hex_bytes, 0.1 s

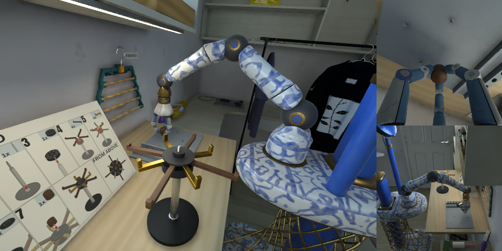R -92 400 800, 0 100 1, -28 1 -96, 25, tips 0 -21 146, 17 10 146, -18 11 146. Base. Camera 1316, 4 41 91, 100 -9 0

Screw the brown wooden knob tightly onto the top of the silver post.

800800800800800800ECD800800800800800800800800800800800800
